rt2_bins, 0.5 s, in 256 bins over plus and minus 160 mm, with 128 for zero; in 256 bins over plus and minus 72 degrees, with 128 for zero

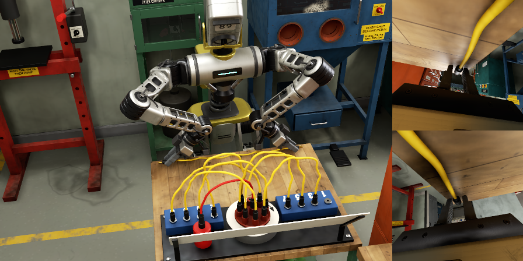R 255 -281 16, -6 -70 -71, 100 -8 0, 24. L 298 219 16, 5 71 -70, -100 8 0, 23. Base. Camera 1681 -372 1168, -80 12 -58, 19 98 -6

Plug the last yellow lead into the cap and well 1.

0 128 128 127 128 128 128 255 128 128 128 128 128 128 254 128 128 128
